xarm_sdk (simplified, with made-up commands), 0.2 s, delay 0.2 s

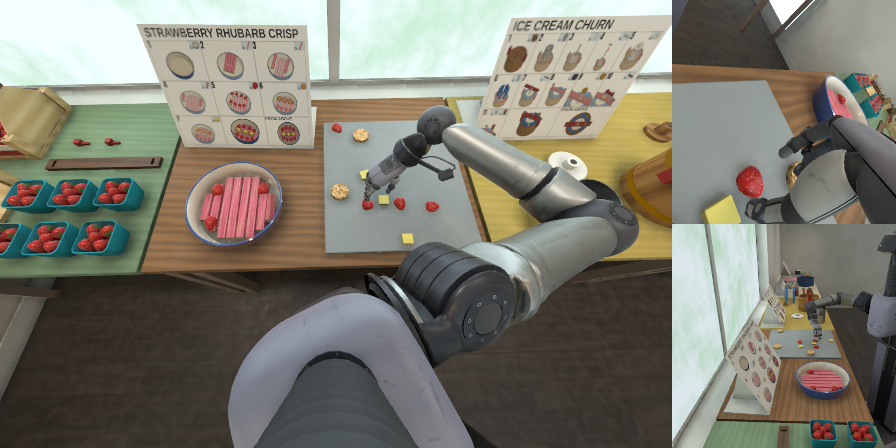R 321 -254 78, 1 1 -100, 5 100 1, 31, tips 13 10 105, 13 69 105, 5 37 62, -8 34 55. Base. Head -26 67. Camera 102 -28 579, 35 -17 -92, -44 -90 0
arm.set_servo_cartesian([321.0, -254.2, 78.2, 179.6, 0.3, 177.1])
arm.set_gripper_position(325)
arm.move_thumb(12.8, 9.5, 104.5)
arm.move_index(12.8, 69.0, 105.0)
arm.move_middle(5.5, 36.9, 61.9)
arm.move_ring(-8.3, 33.6, 55.1)
base.move(0.0, 0.0, 0.0)
head.move(-26.0, 67.0)

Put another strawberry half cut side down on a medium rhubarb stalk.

arm.set_servo_cartesian([298.2, -324.3, 54.9, 180.3, 0.0, 177.8])
arm.set_gripper_position(326)
arm.move_thumb(13.0, 9.8, 104.5)
arm.move_index(12.6, 69.4, 105.2)
arm.move_middle(5.5, 36.9, 61.6)
arm.move_ring(-8.3, 33.6, 54.8)
base.move(-0.1, -0.1, 0.0)
head.move(-26.0, 66.8)
